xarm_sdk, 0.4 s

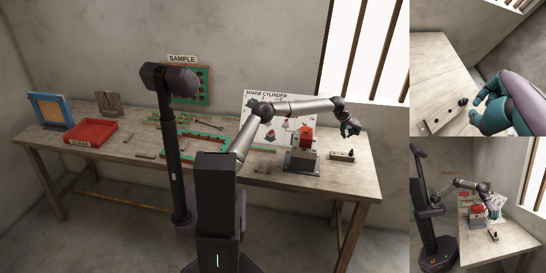R 456 -607 158, -1 0 -100, 32 -95 -1, 1, tips 16 34 122, 17 55 122, 6 44 73, -10 40 65, -21 39 59. Base. Camera -867 -96 1055, 81 13 -57, 12 -99 -5
arm.set_servo_cartesian([456.4, -607.2, 157.6, -179.7, 0.3, 18.8])
arm.set_gripper_position(6)
arm.move_thumb(15.7, 33.7, 121.5)
arm.move_index(16.7, 54.8, 121.7)
arm.move_middle(6.1, 43.9, 73.0)
arm.move_ring(-10.1, 39.9, 64.9)
arm.move_little(-21.3, 38.8, 58.8)
base.move(0.0, 0.0, 0.0)

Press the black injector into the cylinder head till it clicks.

arm.set_servo_cartesian([462.0, -649.9, 115.5, -180.0, -0.3, 29.5])
arm.set_gripper_position(137)
arm.move_thumb(14.8, 25.3, 124.6)
arm.move_index(14.9, 68.7, 125.3)
arm.move_middle(6.1, 43.8, 74.1)
arm.move_ring(-9.9, 40.0, 65.7)
arm.move_little(-21.3, 39.1, 59.5)
base.move(-0.2, -0.1, 0.0)
